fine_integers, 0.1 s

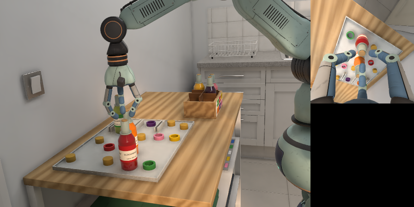R 544 217 197, 0 0 -100, 100 -1 0, 38, tips 0 -27 146, 23 14 147, -23 14 146. Base. Camera 127 1021 478, 34 -90 -28, -94 -34 -8
54395,21733,19713,22326,22012,-8,3752,0,-2652,14618,2308,1359,14676,-2318,1383,14646,0,0,0

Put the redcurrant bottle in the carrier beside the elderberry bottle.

54383,21737,18275,22233,22111,118,3766,0,-2660,14616,2307,1372,14666,-2323,1396,14641,-12,-18,0
